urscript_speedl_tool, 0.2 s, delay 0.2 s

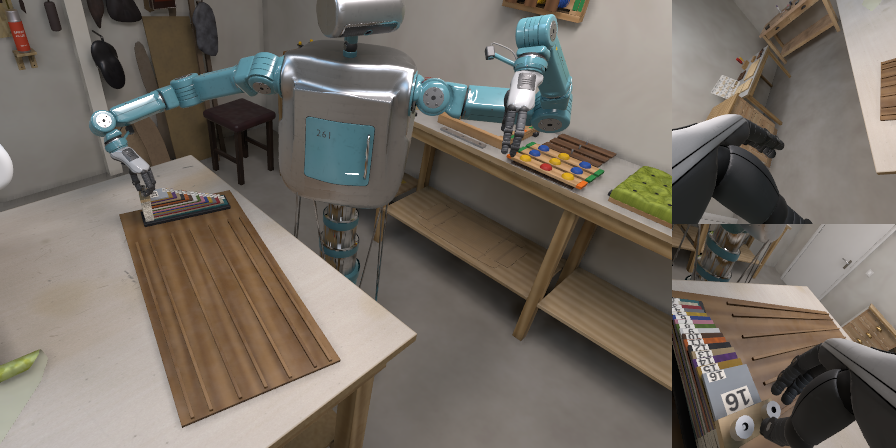R -556 801 1233, 0 100 0, 85 0 -53, 25, tips 15 26 124, 24 67 125, 6 67 125. L 396 426 930, 0 100 0, 23 0 97, 96, tips 15 12 123, 21 -106 124, 4 -106 125. Base. Camera 937, 3 59 81, 100 -5 0

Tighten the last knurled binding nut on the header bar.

speedl(in_tool([0.003, 0.001, 0.010, -0.01, 0.00, -0.24]), a=5) # right
rq_move(187) # right
set_thumb([0.000, 0.000, 0.000]) # right
set_index([0.000, 0.000, 0.000]) # right
set_middle([0.000, 0.000, 0.000]) # right
speedl(in_tool([0.000, 0.000, 0.000, 0.00, 0.00, 0.00]), a=5) # left
rq_move(0) # left
set_thumb([0.000, 0.000, 0.000]) # left
set_index([0.000, 0.000, 0.000]) # left
set_middle([0.000, 0.000, 0.000]) # left
set_base([0.000, 0.000, 0.00])
